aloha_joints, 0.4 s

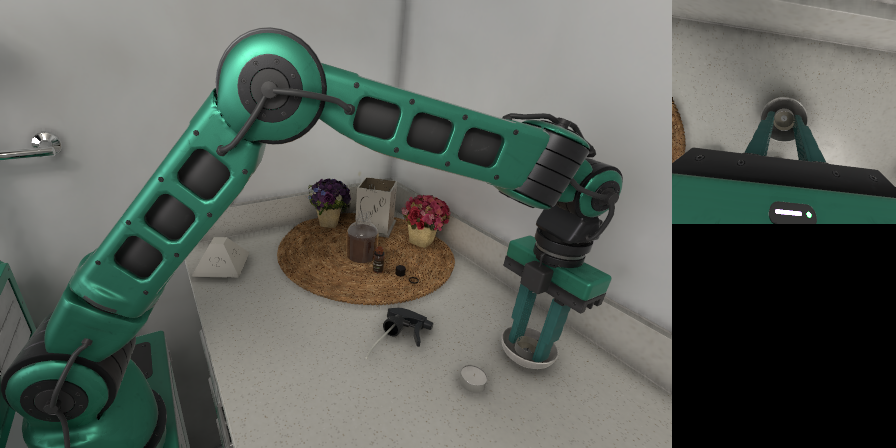R joints 15 33 -10 79 -14 67 -10, 895 -287 930, 0 0 -100, -1 -100 0, 36. Camera 403 -552 1372, 41 80 -45, 89 -45 2
[0.265, 0.583, -0.171, 1.376, -0.244, 1.165, -0.171, 0.28]

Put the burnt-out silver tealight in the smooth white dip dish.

[0.263, 0.585, -0.172, 1.379, -0.243, 1.161, -0.171, 0.40]
